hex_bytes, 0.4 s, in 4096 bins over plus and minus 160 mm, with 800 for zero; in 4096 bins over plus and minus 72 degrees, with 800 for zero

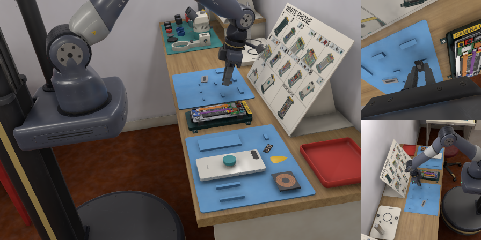R 101 531 1070, -25 97 0, 2 1 -100, 19. Base. Camera 593, -6 53 84, 99 12 0

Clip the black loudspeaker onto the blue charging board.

4C7BAE8806D58063B6DC9800800800
